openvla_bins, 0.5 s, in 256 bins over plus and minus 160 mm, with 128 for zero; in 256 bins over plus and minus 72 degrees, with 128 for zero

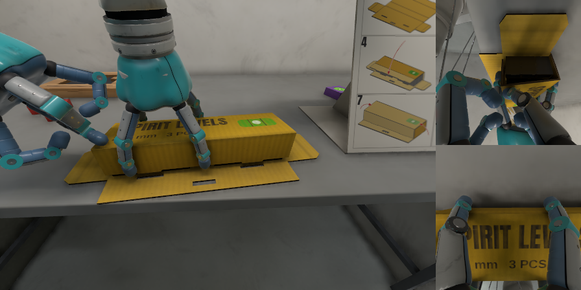R -74 -7 263, -1 72 70, 80 42 -43, 126, tips 0 -71 124, 69 0 125, 0 68 123, -68 0 123. L -147 -9 208, 61 58 54, -65 -2 76, 4, tips 0 -2 122, 19 0 91, 0 -20 91, -19 0 91. Base. Head -21 36. Camera 183, 0 -80 -59

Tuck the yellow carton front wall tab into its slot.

128 128 128 128 128 128 255 128 128 128 128 128 128 128 129 128 127 128 128 128 134 133 128 128 128 28 128 130 129 128 128 128 128 128 128 128 128 128 128 128 128 128 128
